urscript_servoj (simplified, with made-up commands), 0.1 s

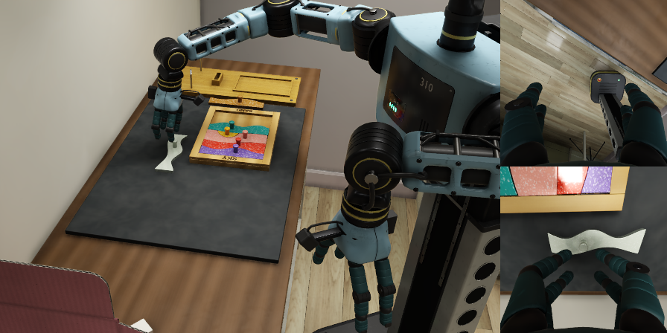R joints 75 69 -87 79 83 -74 -50, 510 -470 70, 9 -5 -99, 48 88 0, 32, tips 19 -24 131, 19 24 131, -19 24 131, -19 -24 132. L joints -23 119 30 113 116 -84 124, 416 318 264, 0 0 -100, 0 -100 0, 112, tips 19 66 131, 19 -66 131, -19 -66 131, -19 66 131. Torso joints 741. Base. Camera 747 773 858, -29 -76 -58, -94 34 2
right: servoj([1.3174, 1.2098, -1.5134, 1.3819, 1.4471, -1.2953, -0.8750])
right: rq_move(182)
right: set_thumb([0.019, -0.024, 0.131])
right: set_index([0.019, 0.024, 0.131])
right: set_middle([-0.019, 0.024, 0.131])
right: set_ring([-0.019, -0.024, 0.132])
left: servoj([-0.3931, 2.0760, 0.5280, 1.9666, 2.0309, -1.4672, 2.1725])
left: rq_move(0)
left: set_thumb([0.019, 0.066, 0.131])
left: set_index([0.019, -0.066, 0.131])
left: set_middle([-0.019, -0.066, 0.131])
left: set_ring([-0.019, 0.066, 0.131])
set_torso([0.741])
set_base([0.000, 0.000, 0.0000])

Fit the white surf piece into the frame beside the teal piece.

right: servoj([1.3064, 1.2067, -1.5163, 1.3775, 1.4438, -1.2796, -0.8737])
right: rq_move(181)
right: set_thumb([0.018, -0.025, 0.131])
right: set_ring([-0.019, -0.024, 0.131])
left: servoj([-0.3943, 2.0768, 0.5282, 1.9654, 2.0313, -1.4670, 2.1718])
